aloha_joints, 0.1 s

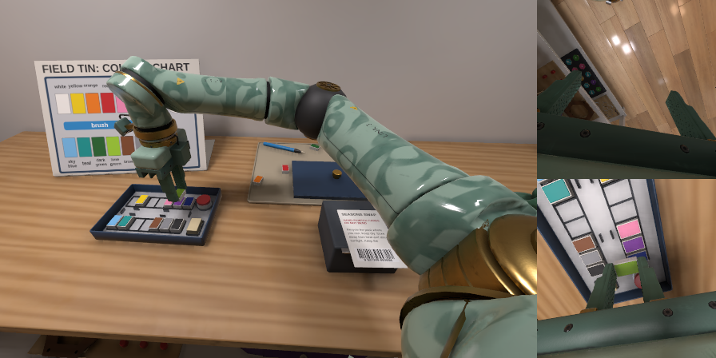R joints 115 34 -86 85 -127 120 -25, 612 -186 62, 0 0 -100, 57 -82 0, 29. L joints 149 82 -102 144 163 -128 110, 338 308 105, -2 0 -100, 0 100 0, 110. Torso joints 145. Base. Head -46 37. Camera 221 -63 368, 55 -57 -61, -72 -69 0
[2.605, 1.430, -1.782, 2.506, 2.846, -2.238, 1.920, 1.00, 2.004, 0.587, -1.505, 1.478, -2.219, 2.100, -0.428, 0.26, 0.145, 0.000, 0.000, 0.000, -0.808, 0.654]

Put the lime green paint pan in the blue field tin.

[2.605, 1.431, -1.782, 2.506, 2.846, -2.237, 1.919, 1.00, 2.003, 0.453, -1.502, 1.399, -2.213, 2.082, -0.416, 0.00, 0.145, 0.000, 0.000, 0.000, -0.807, 0.654]
